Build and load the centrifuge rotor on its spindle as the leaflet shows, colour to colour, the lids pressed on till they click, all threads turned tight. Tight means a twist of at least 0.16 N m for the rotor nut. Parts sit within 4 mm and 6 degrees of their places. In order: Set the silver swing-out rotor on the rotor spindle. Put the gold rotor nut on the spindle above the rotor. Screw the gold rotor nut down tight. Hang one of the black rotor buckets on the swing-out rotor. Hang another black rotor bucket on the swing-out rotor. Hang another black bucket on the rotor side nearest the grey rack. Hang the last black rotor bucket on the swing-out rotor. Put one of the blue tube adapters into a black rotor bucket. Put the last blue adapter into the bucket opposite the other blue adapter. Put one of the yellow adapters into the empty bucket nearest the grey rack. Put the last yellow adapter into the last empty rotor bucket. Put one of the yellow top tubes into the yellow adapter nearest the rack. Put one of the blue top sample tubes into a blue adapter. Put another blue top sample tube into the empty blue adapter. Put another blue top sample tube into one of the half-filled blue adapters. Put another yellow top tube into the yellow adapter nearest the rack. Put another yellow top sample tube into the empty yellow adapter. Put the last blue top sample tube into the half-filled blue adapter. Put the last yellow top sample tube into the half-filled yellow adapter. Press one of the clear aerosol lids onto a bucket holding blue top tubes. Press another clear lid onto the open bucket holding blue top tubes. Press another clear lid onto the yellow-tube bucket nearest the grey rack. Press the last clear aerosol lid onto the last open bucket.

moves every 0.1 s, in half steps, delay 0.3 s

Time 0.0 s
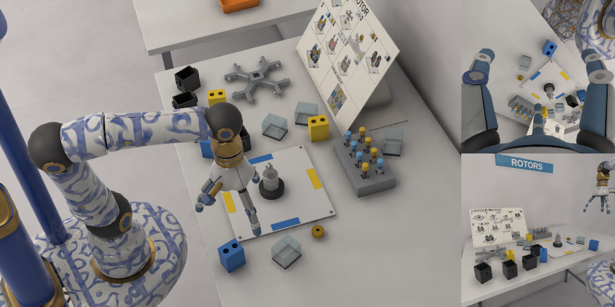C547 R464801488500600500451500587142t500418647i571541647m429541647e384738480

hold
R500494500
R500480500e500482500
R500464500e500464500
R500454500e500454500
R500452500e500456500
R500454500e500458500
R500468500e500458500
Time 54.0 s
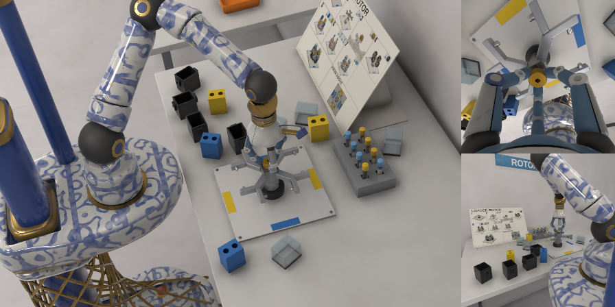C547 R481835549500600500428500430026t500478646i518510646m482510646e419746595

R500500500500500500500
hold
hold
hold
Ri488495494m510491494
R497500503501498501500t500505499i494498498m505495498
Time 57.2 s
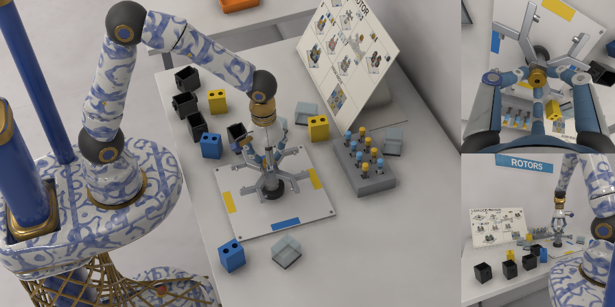C547 R481835549499600500477500597034t500475647i521512646m478512646e414728559

R500500500
Rt500503500i497498500m502499500
R500500500500502500500t500505500i495497500m504498500
Rt500505500m504498500
R500500500500502500500t500503500i495497500m504498500
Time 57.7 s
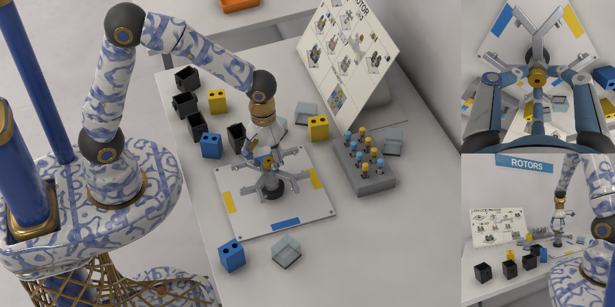C547 R481835549499600500450500587036t500474647i522513647m477513647e413728558

R500500500500508500500t500506498i493496497m507496497
R500500500500544500500t500516492i481489489m519489489
R500500500500582500500t500524487i472484480m528483481
R500500500500602500500t500520489i476487484m524484484
R500498500500606500500t500522488i473486481m526482482e502504523
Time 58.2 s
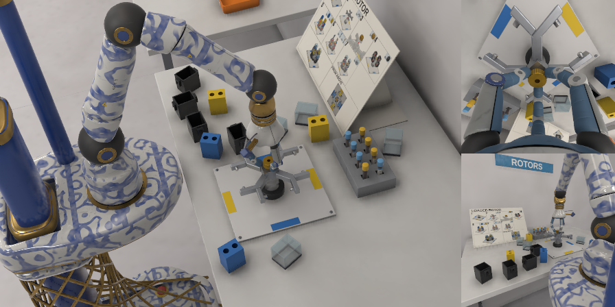C547 R481835549499600500463500593027t500478647i517509646m481512646e413728558

R499498499500608500500t500524487i470484479m528480479
R499498499499608499500t500525486i469483477m530479477
R499498499499608501500
R499498499499608501500i469484477
R499498499500608500500e501506527
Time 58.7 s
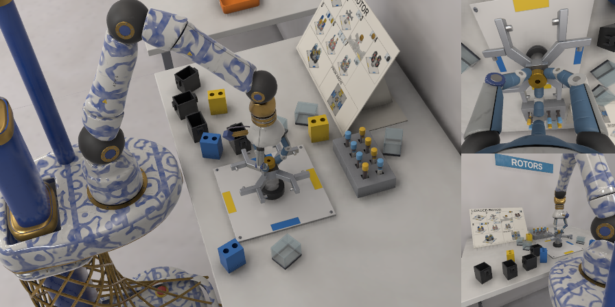C547 R481836550499600500555500583025t500480646i517509646m482512646e414729563

R497498497499608499500
R499498499499606501500
R497498497499606501500m529478477
R496498498500608500500
R496498498499608499500e503514538
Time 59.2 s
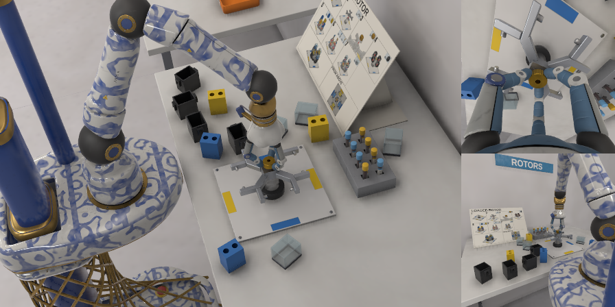C547 R481836550499600500600501509025t500480645i517510646m482512646e414730568

R496498498499608501500
R496498498499604501500
R496498498499580501500
R494498500499556501500
R496498498500544500500i467485477m528478479
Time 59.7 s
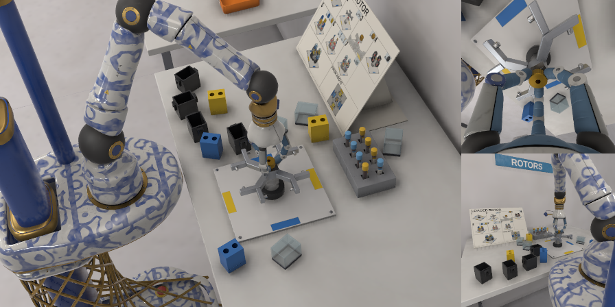C547 R481836550499600500554501416025t500480645i517509646m482512645e416735579

R496500498500542500500
R496500498499542501500i465488477m526477479
R497498500499540501500e504514524
R497498500500532500500i464490477m524476480
R497500500500522500500
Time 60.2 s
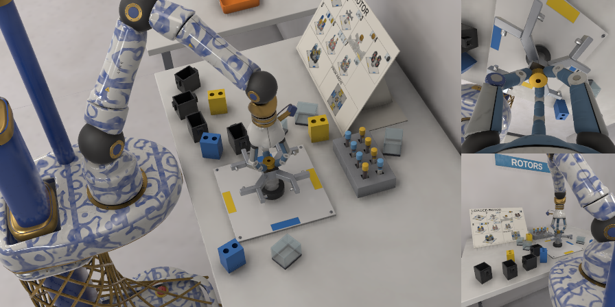C547 R481836549499600500516500401024t500480645i520507646m485513645e417737583

R497500500499516501500m523474479
R499498499500494500500i463491476
hold
hold
hold
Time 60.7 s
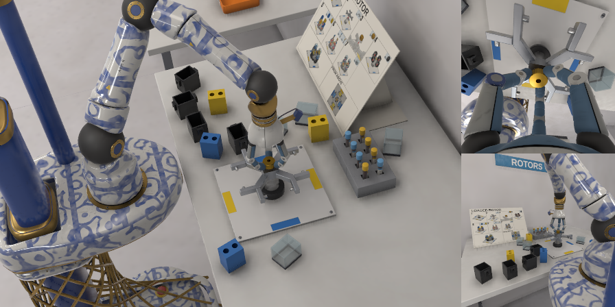C547 R481836549500600500497500400024t500480645i519507646m484512645e417739586

Rt501524486i463491476m524475479
Rt500514493i478493488m516486490
Rt500501499i498499499m502499499
Rt500499500i501500500m500501500
Rt500499500i501501500m499501500
R500500500500502500500t500499500i500501500m498500500
R500500500500500500500t500498500i501501500m498500500
Rt500493500i505505500m493502500
Ri506507500m493502501
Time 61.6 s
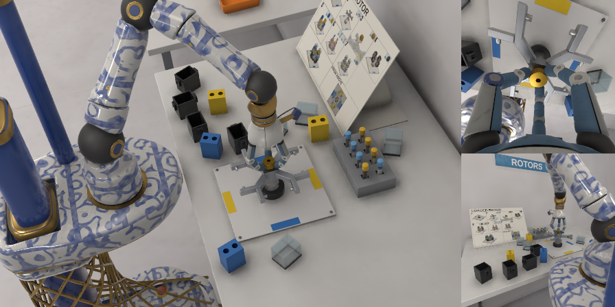C547 R481835549500600500499500400029t500477646i522509646m483513646e417738586

Ri504505500
hold
hold
R498484504500494500500t500497501i502502500m497501500
R495472510501486501500t500492501i507504500m492504500
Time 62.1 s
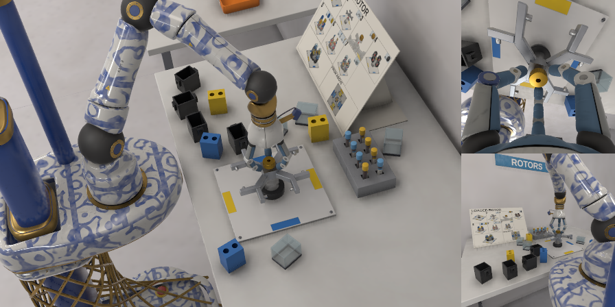C547 R481835549500600500500500400043t500470646i526515647m475515646e417738586

R491472520504472502500t500487500i510507500m488506500
R487482527506458500500
R485494534506448500500t500494500
R482502539506442500500
R482506539507440499500i501500500
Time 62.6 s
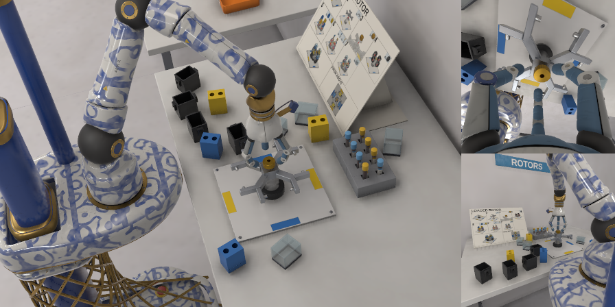C547 R480831552499600502515502401062t500461647i533519647m467519647e412734582

R482506539509440497500e482486481
R482508539509440497500
R483508541509440497500
R482506539509440497500
R481506538509440497500
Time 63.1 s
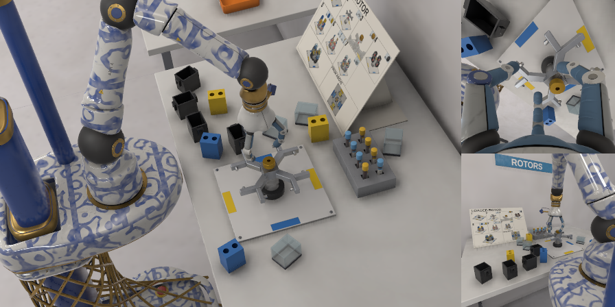C547 R475831562498600506559506420070t500457647i537521647m463521647e407731578

R482506539509442495500
R482508539509442495500
R481508538509440495500
R482506539510440493500
R481506540509442492500
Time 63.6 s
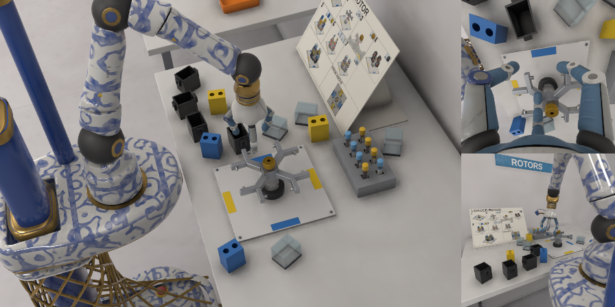C547 R470834574497599513595507469070t500457647i537521647m463521647e404727572

R482506539509442492500
R482506539510440490500
R482508539510440490500
R482508539510442490500
R482510539510444490500
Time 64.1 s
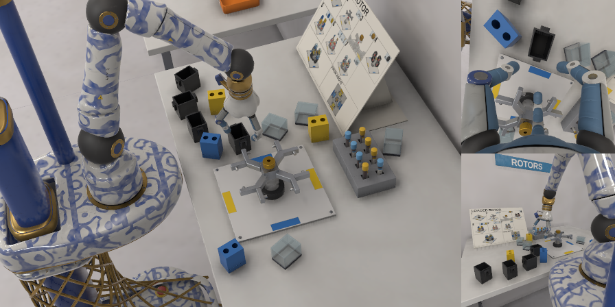C547 R465836583495598517598501519070t500457647i537521647m463521647e402726569

R483516535510448490500e503504509
R486524529509456492500e505506514
R490530521507470493500e512508516
R495532510504484496500e517506515
R497520503501494499500
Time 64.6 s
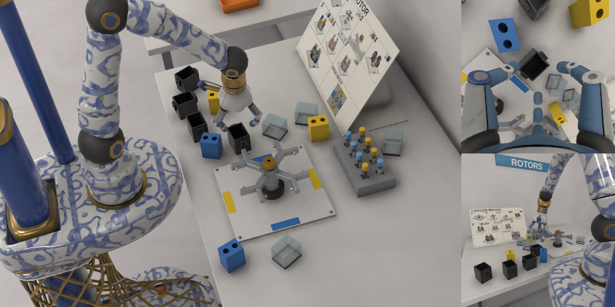C547 R461839594493597523575489566070t500457647i537521647m463521647e402726569

hold
hold
R500498500
hold
hold
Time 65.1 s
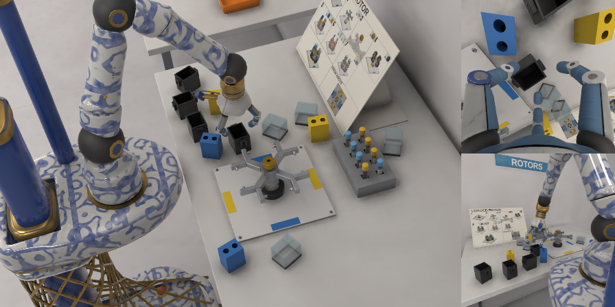C547 R459845596493597525564485576070t500457647i537521647m463521647e405728572

hold
R500510500
R500522500500498497500
R499526501
R499522501
R500512503
R501504501
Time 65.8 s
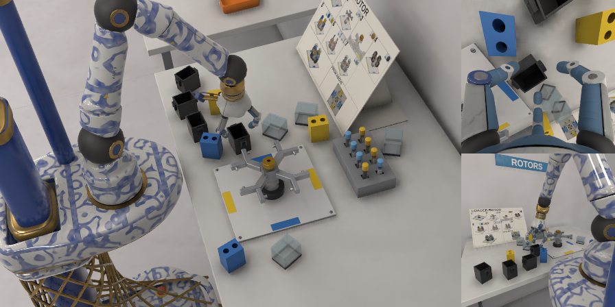C547 R459847597494597525563484576070t500457647i537521647m463521647e407729573

R500500500
hold
Rt500509500m507496500
hold
Rm507496501
Rm507496500
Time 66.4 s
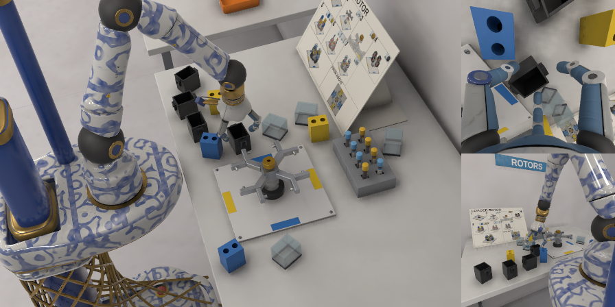C547 R459850597494597525563484576069t500457647i537521647m463521647e408729574

Rt500502500m507496500
Rt500503499m508496499
Rt500504499m508495498
Rt500505499m509494498
Rt500506498m509492497
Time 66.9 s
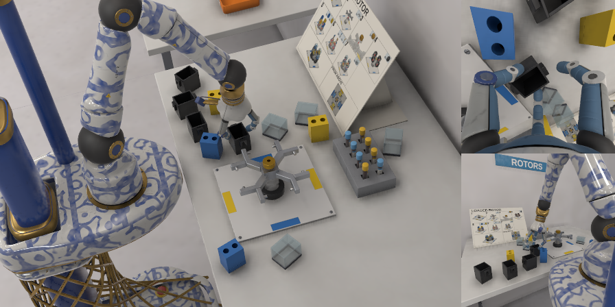C547 R459850597494597525563484576058t500465647i537521647m472517647e408729574

Rm508490496
Rt500507498m507488496
hold
hold
R500474500
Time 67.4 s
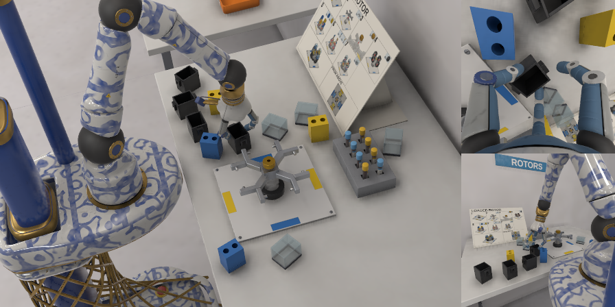C547 R459850597494597525563484576056t500465647i537521647m476517647e408729574

R500448500
R500424494
R500412486
R503414459499504501500
R503424428499506501500
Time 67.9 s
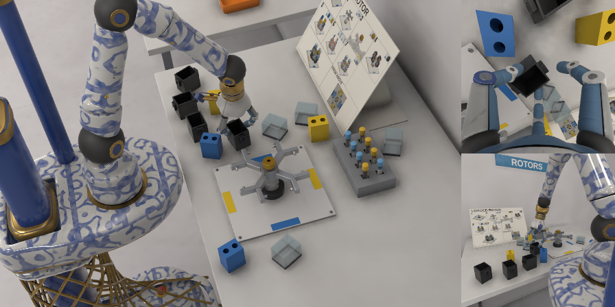C547 R459845597494597525563484576056t500464647i537521647m475516647e405728571

R506440398499508501500
R507452383500508500500
R506466376500508500500
R506478376499510501500
R506496384499510501500
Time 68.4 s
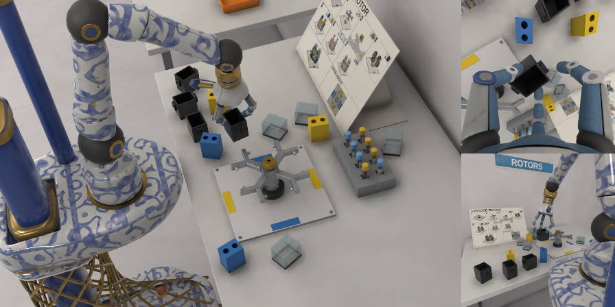C547 R460823580495597526566484573056t500464647i537521647m475516647e392722552

R506512401499506501500
R503528436499504501500
R502534468
R502524487
R500508494497500500500
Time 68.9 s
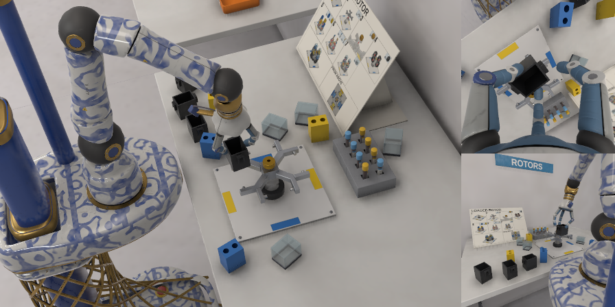C547 R461821551497596527571483568056t500464647i537521647m475515647e394722550

hold
hold
hold
R500498500
R500498500500502500500
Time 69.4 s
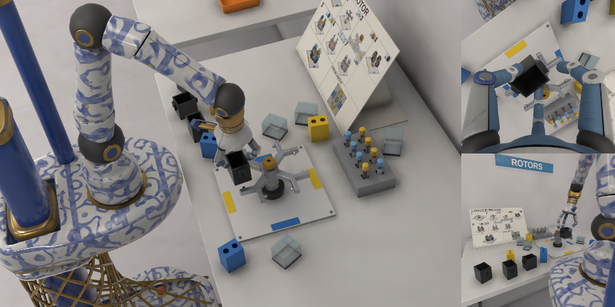C547 R462825548497597526572484568056t500464647i537521647m475515647e397723552

R503502500499508501500
R504506499498512504500
R504508499500510503500
R501510499499506501500
R499510499e508504512
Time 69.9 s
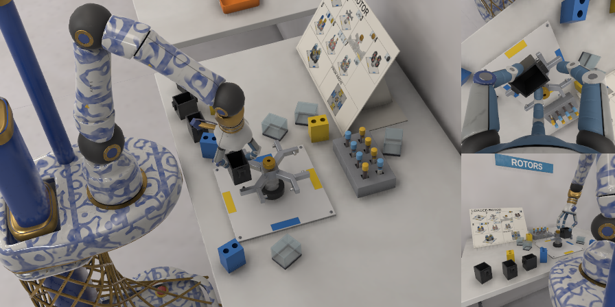C547 R462826548497597525574485565056t500464647i537521647m475515647e398723553

R500510500
R500510500
R500510500
R500510500
R500510500
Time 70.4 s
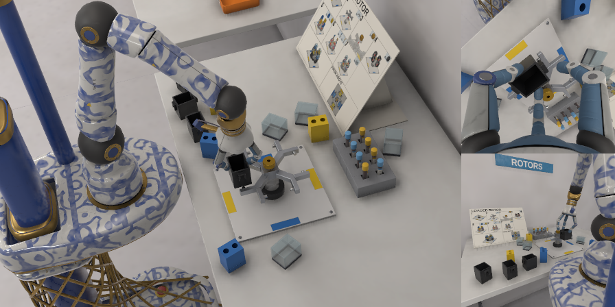C547 R462828548497597525577487562056t500464647i537521647m475515647e399723555

R500510500
R499510499
R500510500
R500510500
R500512500
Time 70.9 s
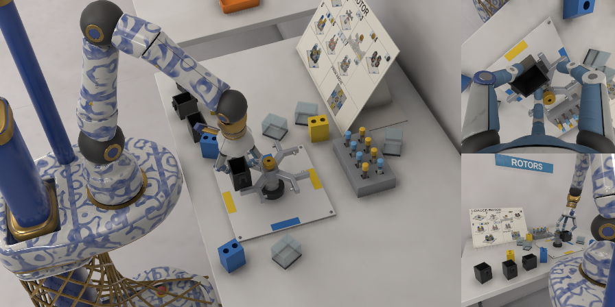C547 R462832548497597525577487562056t500464647i537521647m475515647e402724556

R500512500
R500510500
R500510500
R500510500
R500510500
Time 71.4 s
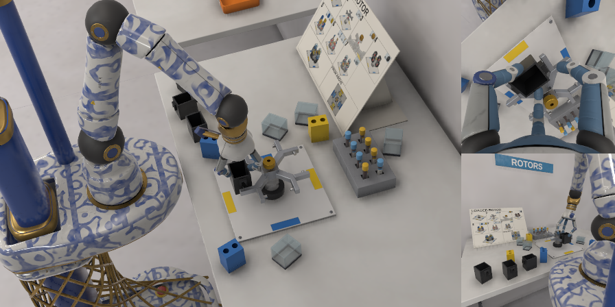C547 R462835548497597525577487562056t500464647i537521647m475515647e404725557

R499510499
R499510499
R500510500
R501510501
R500508500
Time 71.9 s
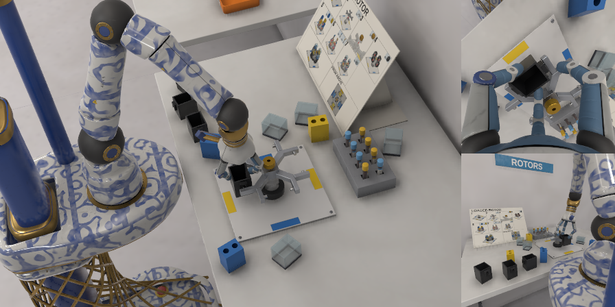C547 R462838548497597525577487562056t500464647i537521647m475515647e407726559

hold
hold
hold
Rt500502500m500499500
R500500500501502501500t500501500
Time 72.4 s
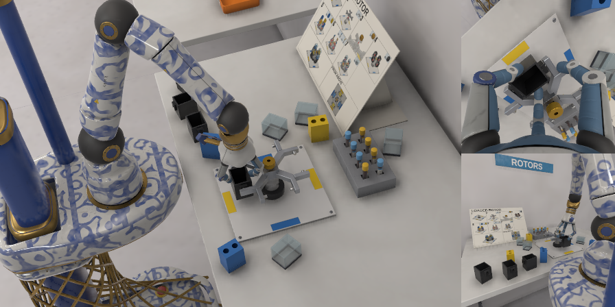C547 R462840548497597525577487562056t500464647i537521647m475516647e408726559

R500500500501500499500t500499500m499500500
Ri501501500
Rt500498500i502501500m499500500
Rt500498500i503502500m498501500
Rt500495500i505503500m494502500
Rt500492499i507504500m487506499
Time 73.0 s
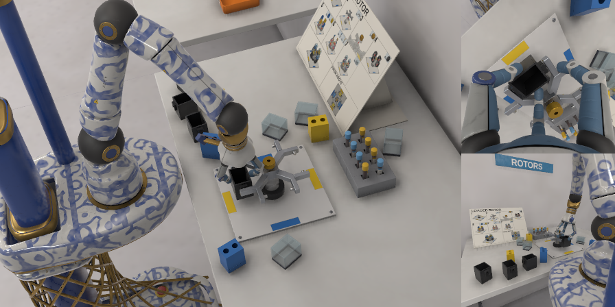C547 R462840548497597525577486562059t500462647i537522647m474517647e408726559

Rt500494499i504502500
Rt500497500i501501500
R500496500t500498500i501500500m495502500
R500480497t500497500i499500500m497502500
R500462494i499499500
R499458499i498499500
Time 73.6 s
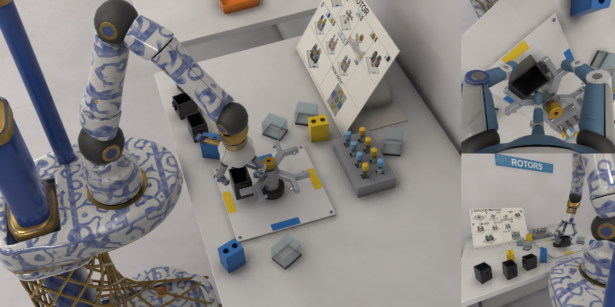C547 R462840548497597525577486562078t500455646i543525647m461523646e408726559

R496464507499502501500m499500500
R485476528497506503500
R473490553494508503500
R460502580490510501500
R452510595489514503500
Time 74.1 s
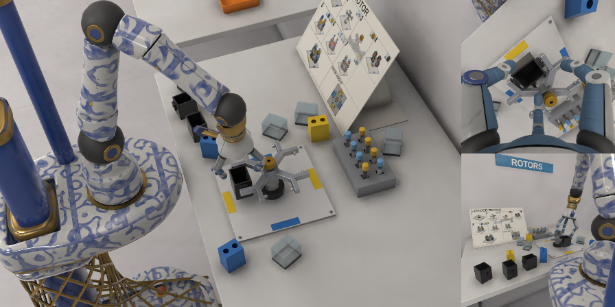C547 R462831549497597524578487561080t500452646i542524647m459524647e399723554

R449514603489516503500
R449516603487516501500
R448518605489516500500
R446518606490516501500
R446518606490516501500
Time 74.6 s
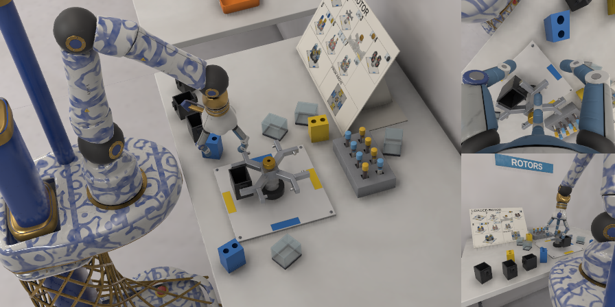C547 R450833572498599515585494553080t500452646i542524647m459524647e388722548

R448520605490516501500
R452528595492516500500
R458536581494514500500
R472536554496508501500
R487532527499504501500e506510547
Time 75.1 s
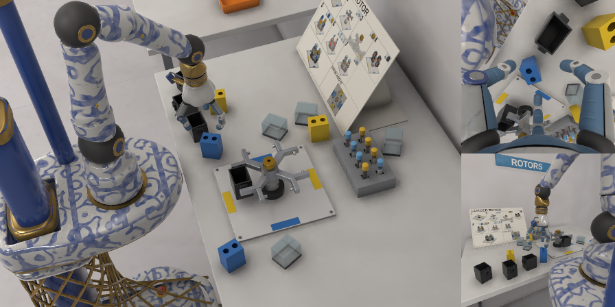C547 R436838599500600503591499541080t500452646i542524647m459524647e389722559

R495520510
hold
hold
hold
hold
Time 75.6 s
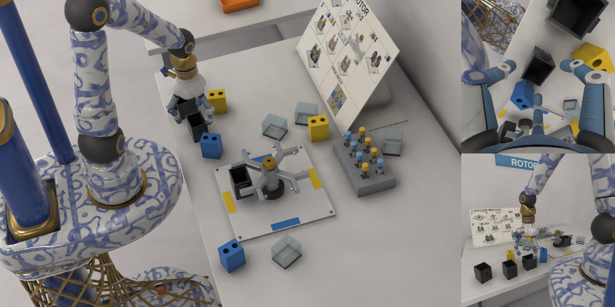C547 R431846609500600500594500535080t500452646i542524647m459524647e391724569

R500512497t500503500i498499500m502499500
R499522496t500508500i493496500m507496500
R500524497t500512500i490494500m510494500
R500520500t500512500i490494500m510494500
R500512500t500511500m510494500
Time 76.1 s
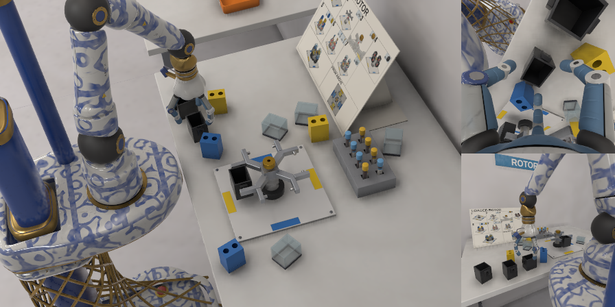C547 R431848608500600500594500535078t500453646i541524647m459523647e392725571

Rt500500499i496499499m504499499
R499502499t500500499i491496498m509497498
Rt500503498i485493496m514494496
Rt500506498i485493496m514494496
R500500500
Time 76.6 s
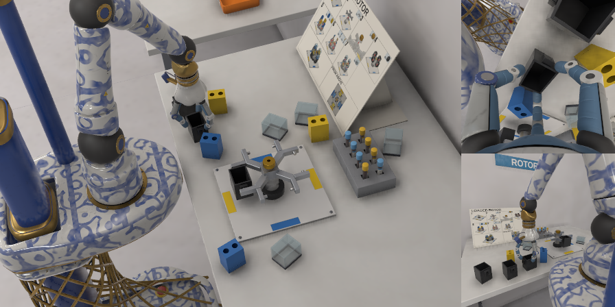C547 R431851608500600500594500535059t500467646i536519647m465518647e393725573

hold
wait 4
R500478500
R500454500m514496496
R500432497i485496496
R506422494499498501500
